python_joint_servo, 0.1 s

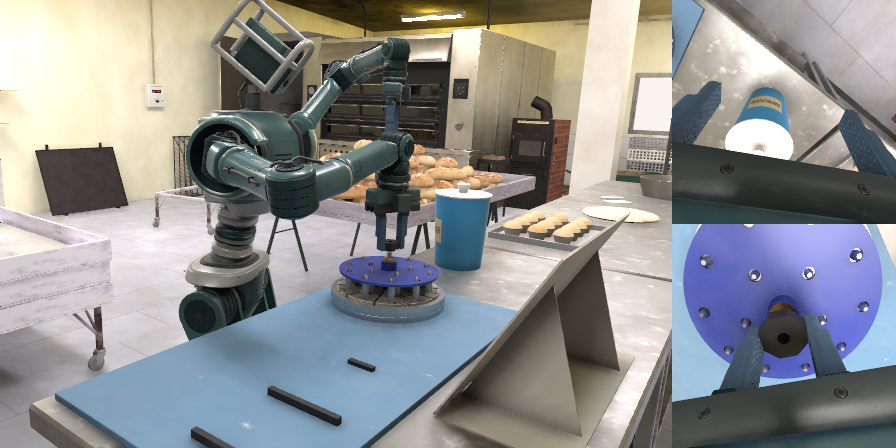R joints 82 48 -72 114 -91 102 -66, 414 -192 145, 0 0 -100, 76 65 0, 38. L joints 155 45 -121 104 135 -100 51, 356 217 375, 0 0 -100, 0 100 0, 110. Torso joints 479. Base. Camera 540 -1359 436, -20 96 -21, 98 21 3
right.servo_j([1.423, 0.845, -1.262, 1.983, -1.580, 1.787, -1.150])
right.gripper.move(0.038)
left.servo_j([2.699, 0.783, -2.105, 1.814, 2.362, -1.737, 0.885])
left.gripper.move(0.110)
torso.move(0.479)
base.move(0.000, 0.000, 0.000)

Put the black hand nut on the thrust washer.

right.servo_j([1.414, 0.846, -1.267, 1.986, -1.591, 1.778, -1.150])
right.gripper.move(0.028)
